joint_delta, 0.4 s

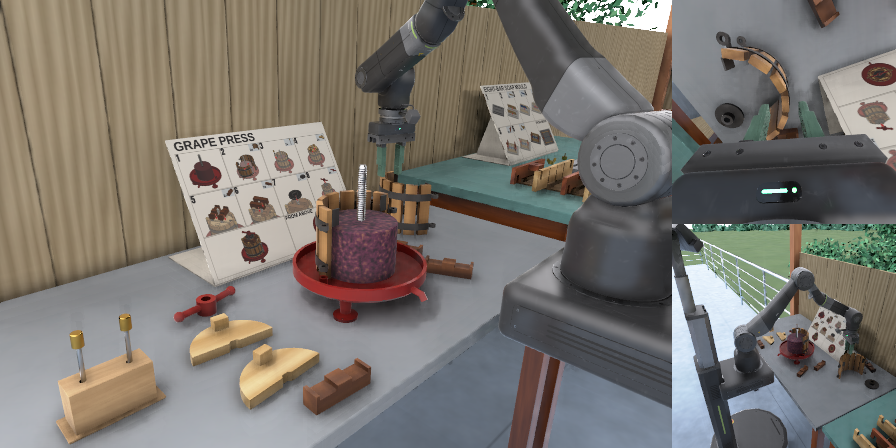R joints 12 54 65 0 60 2, 643 -195 156, 0 0 -100, 25 97 0, 40. Torso joints 491. Base. Camera -105 741 440, 67 -67 -34, -70 -71 2

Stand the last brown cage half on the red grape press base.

R498500501499499500500 B500500500
